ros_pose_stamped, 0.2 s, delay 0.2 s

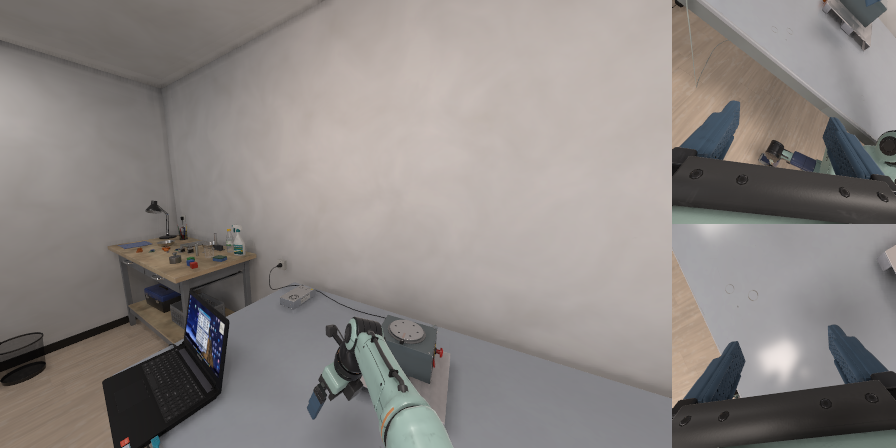R 276 -463 218, 40 -3 -92, -26 -96 -8, 94. L 356 40 213, 2 -79 -61, -89 -29 35, 94. Camera 12 -78 725, 53 -83 -17, -84 -54 0
right_pose: {position: {x: 0.2765, y: -0.4633, z: 0.2180}, orientation: {x: -0.969, y: 0.136, z: -0.205, w: 0.012}}
right_gripper: {position: 0.0940}
left_pose: {position: {x: 0.3562, y: 0.0401, z: 0.2132}, orientation: {x: 0.768, y: -0.464, z: 0.240, w: 0.372}}
left_gripper: {position: 0.0940}

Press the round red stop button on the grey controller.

right_pose: {position: {x: 0.2363, y: -0.5127, z: 0.2084}, orientation: {x: -0.954, y: 0.172, z: -0.244, w: -0.028}}
right_gripper: {position: 0.0239}
left_pose: {position: {x: 0.3562, y: 0.0399, z: 0.2132}, orientation: {x: 0.768, y: -0.464, z: 0.239, w: 0.372}}
